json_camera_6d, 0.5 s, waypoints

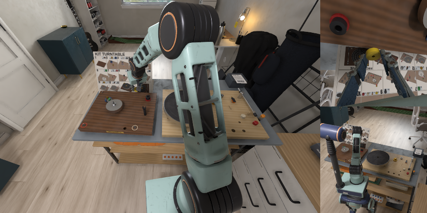R -161 -128 815, -22 25 94, -90 33 -30, 36. Base. Camera 640, 0 -67 -74
{"arm": {"position": [-0.161, -0.128, 0.815], "rotation": [0.386, 0.910, -0.154, -0.896, 0.329, -0.299], "gripper": 0.036}, "base": [0.000, 0.000, 0.000]}

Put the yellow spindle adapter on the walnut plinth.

{"arm": {"position": [-0.361, -0.142, 0.826], "rotation": [0.529, 0.845, -0.086, -0.790, 0.453, -0.413], "gripper": 0.026}, "base": [0.000, 0.000, 0.000]}
